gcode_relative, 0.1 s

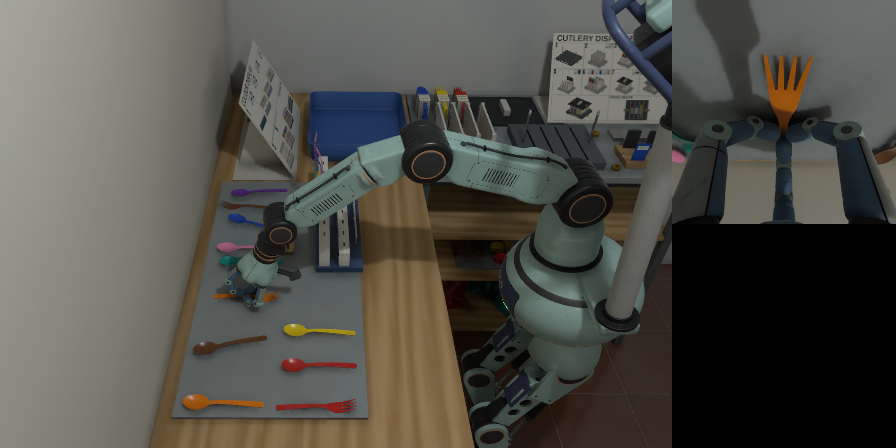R 734 59 863, 38 1 -92, 44 88 19, 6, tips 0 -13 132, 9 6 131, -8 5 131. Base. Camera 530 1086 1973, -1 -76 -65, -100 0 2

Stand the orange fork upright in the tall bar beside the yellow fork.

G91 G1 X-7.4 Y-0.5 Z0.0 A0.0 B0.0 C0.0 S1.6
M100 (index) -0.4 -1.2 0.0
